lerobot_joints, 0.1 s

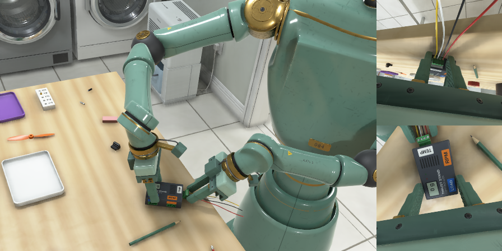R joints 47 61 -47 96 115 -104 129, 451 -353 836, -8 25 -97, 95 31 1, 59. L joints 43 -17 -64 73 45 -71 18, 412 -267 821, 22 -63 -75, 94 34 -1, 26. Torso joints 298. Camera 1184 -91 1658, -76 -21 -62, -35 93 12
{"right_j1.pos": 47.5, "right_j2.pos": 61.4, "right_j3.pos": -46.8, "right_j4.pos": 95.8, "right_j5.pos": 114.9, "right_j6.pos": -103.7, "right_j7.pos": 129.3, "right_grip.pos": 54, "left_j1.pos": 42.6, "left_j2.pos": -17.1, "left_j3.pos": -63.9, "left_j4.pos": 72.8, "left_j5.pos": 45.1, "left_j6.pos": -71.0, "left_j7.pos": 17.6, "left_grip.pos": 24, "t1.pos": 298.3}

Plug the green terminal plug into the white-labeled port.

{"right_j1.pos": 47.4, "right_j2.pos": 61.2, "right_j3.pos": -46.8, "right_j4.pos": 95.5, "right_j5.pos": 115.2, "right_j6.pos": -103.7, "right_j7.pos": 128.9, "right_grip.pos": 42, "left_j1.pos": 42.8, "left_j2.pos": -17.3, "left_j3.pos": -64.0, "left_j4.pos": 72.8, "left_j5.pos": 45.2, "left_j6.pos": -72.5, "left_j7.pos": 18.3, "left_grip.pos": 24, "t1.pos": 298.3}
